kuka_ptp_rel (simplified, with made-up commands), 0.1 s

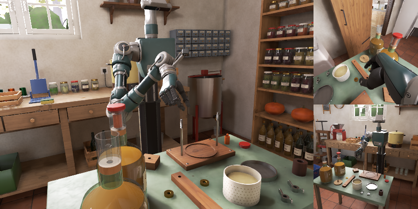R joints 34 12 -37 122 -4 -106 93, 551 -14 269, 41 41 -81, 71 -71 0, 21, tips 15 22 124, 15 72 126, 6 44 74, -10 40 66, -22 39 60. Torso joints 727. Base. Camera 1228 -298 455, -94 25 -24, 27 96 -4

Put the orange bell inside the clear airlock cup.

PTP_REL {A1 -1.32, A2 -0.80, A3 -2.39, A4 1.61, A5 -1.40, A6 -0.82, A7 0.80}
GRIP(20.4)
